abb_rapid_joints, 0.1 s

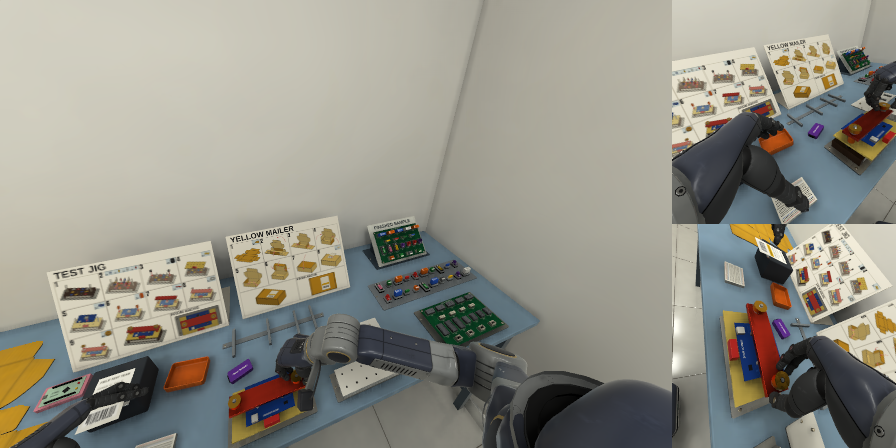R joints 49 47 -96 111 39 -64 13, 407 -35 102, 0 -2 -100, 66 75 -2, 33, tips 15 23 125, 24 71 126, 7 70 125, -10 41 60, -22 41 54. L joints 100 38 -77 94 89 -77 -27, 412 303 147, 0 -56 -83, -94 29 -19, 96, tips 15 12 123, 21 -106 124, 4 -106 125, -13 -107 122, -28 -104 102. Torso joints 651. Base. Camera 117 -31 715, 80 -30 -53, -35 -94 0
T_ROB_R: MoveAbsJ [48.9,46.8,-96.2,110.6,38.9,-64.3,12.9], vmax, fine, tool0;
T_ROB_R: g_MoveTo 32.6;
T_ROB_R: Set_thumb [15.2,23.0,124.9];
T_ROB_R: Set_index [24.4,70.6,125.6];
T_ROB_R: Set_middle [6.6,70.5,125.4];
T_ROB_R: Set_ring [-10.0,40.7,59.5];
T_ROB_R: Set_little [-22.2,40.5,54.0];
T_ROB_L: MoveAbsJ [100.0,38.1,-76.5,94.4,89.4,-77.0,-27.2], vmax, fine, tool0;
T_ROB_L: g_MoveTo 96.0;
T_ROB_L: Set_thumb [15.1,12.0,123.1];
T_ROB_L: Set_index [21.1,-105.7,124.2];
T_ROB_L: Set_middle [4.0,-106.2,125.3];
T_ROB_L: Set_ring [-12.5,-106.9,121.5];
T_ROB_L: Set_little [-28.1,-104.4,102.2];
Set_torso [651.4];
Set_base [0.0,0.0,0.0];

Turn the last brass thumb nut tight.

T_ROB_R: MoveAbsJ [46.9,56.0,-95.4,102.8,66.7,-57.7,-18.8], vmax, fine, tool0;
T_ROB_R: g_MoveTo 33.3;
T_ROB_R: Set_thumb [15.4,22.5,124.9];
T_ROB_R: Set_index [23.4,70.8,125.6];
T_ROB_R: Set_middle [6.6,71.0,125.3];
T_ROB_R: Set_ring [-10.2,40.4,63.7];
T_ROB_R: Set_little [-21.1,39.8,57.4];
Set_base [0.0,0.1,0.0];
